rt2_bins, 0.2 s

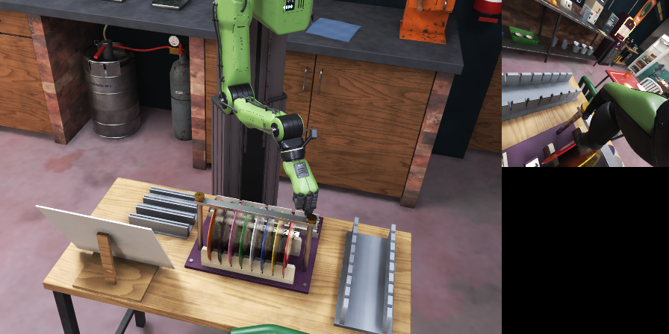R 533 -187 1001, 0 0 -100, 99 -10 0, 18, tips 16 21 124, 16 65 125, 6 43 74, -10 40 66. Base. Camera 1400 -866 1956, -69 40 -60, 48 88 4

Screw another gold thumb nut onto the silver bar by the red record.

0 130 132 128 128 128 132 196 128 128 128 128 131 128 128 128 128 128 128 128 128 128 128
